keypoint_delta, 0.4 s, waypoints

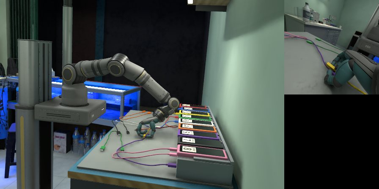R 34 389 1117, -10 86 -50, -99 -14 -4, 5, tips 14 27 90, 15 53 92, 5 36 63. Base. Camera 1250, 1 17 99, 100 -6 0

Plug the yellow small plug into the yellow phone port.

R489496500517498500527505502t500504500i500492500m500500499 B500500500
